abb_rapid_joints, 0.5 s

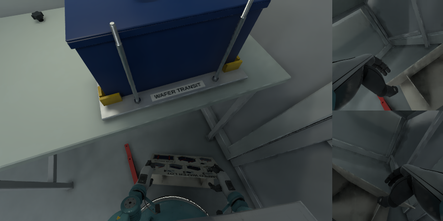R joints -3 33 -44 76 76 34 -17, 291 -228 272, 24 31 -92, 96 -20 18, 45, tips 15 17 124, 21 77 125, 4 77 126. L joints 4 10 -40 77 -72 -20 90, 348 52 272, 13 -17 -98, -97 20 -16, 46, tips 15 -16 125, 21 -77 125, 4 -77 126. Torso joints 24. Base. Head -8 62. Camera 281 -9 1046, 46 -6 -88, -14 -99 0
T_ROB_R: MoveAbsJ [-3.1,32.7,-44.1,76.4,76.0,33.7,-16.7], vmax, fine, tool0;
T_ROB_R: g_MoveTo 45.1;
T_ROB_R: Set_thumb [14.9,16.7,124.1];
T_ROB_R: Set_index [21.0,76.7,125.1];
T_ROB_R: Set_middle [4.0,77.0,125.5];
T_ROB_L: MoveAbsJ [3.9,9.7,-39.8,77.0,-71.9,-20.3,90.1], vmax, fine, tool0;
T_ROB_L: g_MoveTo 46.2;
T_ROB_L: Set_thumb [14.8,-16.0,124.5];
T_ROB_L: Set_index [20.8,-77.2,125.4];
T_ROB_L: Set_middle [4.3,-77.4,125.6];
Set_torso [23.6];
Set_base [0.0,0.0,0.0];
Set_head [-7.9,62.0];

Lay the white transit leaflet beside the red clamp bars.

T_ROB_R: MoveAbsJ [2.3,29.9,-47.5,66.9,71.7,34.9,-9.6], vmax, fine, tool0;
T_ROB_R: g_MoveTo 45.0;
T_ROB_R: Set_thumb [15.1,17.2,124.2];
T_ROB_R: Set_index [21.0,76.9,125.1];
T_ROB_R: Set_middle [4.0,77.1,125.5];
T_ROB_L: MoveAbsJ [7.9,6.8,-39.6,67.4,-83.6,-18.6,102.4], vmax, fine, tool0;
T_ROB_L: g_MoveTo 45.8;
T_ROB_L: Set_thumb [14.6,-16.3,124.7];
T_ROB_L: Set_index [20.8,-77.5,126.0];
T_ROB_L: Set_middle [4.3,-76.7,125.0];
Set_base [0.0,0.2,0.0];
Set_head [-7.8,62.0];
